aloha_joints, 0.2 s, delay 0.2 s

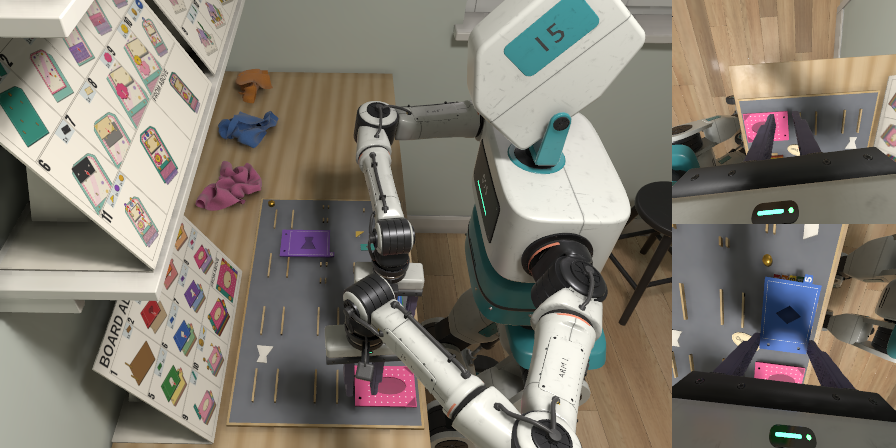R joints 94 -9 -94 90 94 -86 8, 329 127 870, 1 0 -100, -100 0 -1, 87. L joints 107 70 -99 121 99 -93 -34, 377 305 922, 1 0 -100, 100 9 0, 33. Torso joints 304. Base. Camera 417 828 1863, 1 -70 -71, -100 -2 1
[1.870, 1.219, -1.729, 2.110, 1.720, -1.618, -0.593, 0.25, 1.647, -0.161, -1.636, 1.566, 1.640, -1.496, 0.147, 0.68, 0.304, 0.000, 0.000, 0.000]

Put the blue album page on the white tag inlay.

[1.870, 1.219, -1.729, 2.110, 1.719, -1.618, -0.593, 0.25, 1.632, -0.164, -1.648, 1.580, 1.628, -1.486, 0.164, 0.60, 0.304, 0.000, 0.000, 0.000]
